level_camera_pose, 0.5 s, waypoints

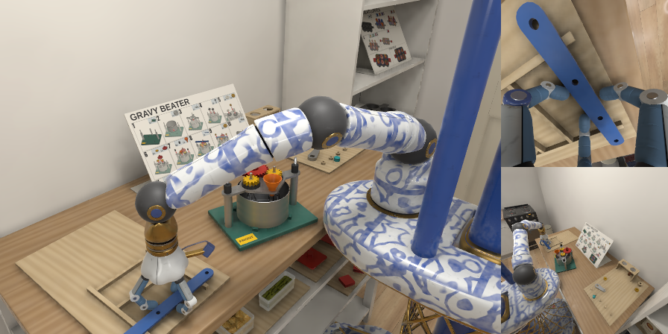R -169 631 574, -1 100 0, -14 0 -99, 49, tips 0 -33 133, 28 16 133, -28 16 134. Base. Camera 1526, 0 47 88, 100 0 0
R458658393499600500486500401049t500500500i500500500m500500500 B500500500

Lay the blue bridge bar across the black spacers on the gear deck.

R458658393499600500486500401034t500507500i493496500m507496499
